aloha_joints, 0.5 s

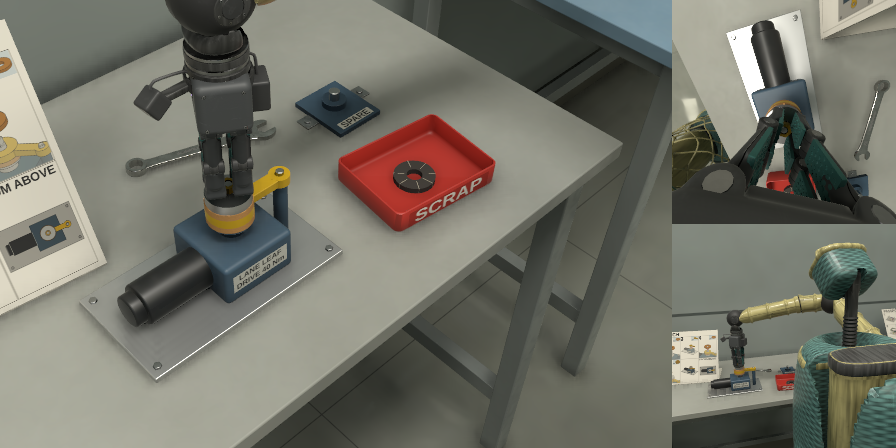R joints 114 -4 77 82 116 79 21, 646 319 148, -1 0 -100, 87 -49 -1, 13. Torso joints 525. Camera 38 731 818, 51 -48 -71, -67 -74 2
[1.983, -0.077, 1.340, 1.438, 2.028, 1.385, 0.366, 0.11, 0.525]

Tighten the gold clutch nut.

[2.096, -0.110, 1.211, 1.442, 2.168, 1.278, 1.372, 0.00, 0.525]
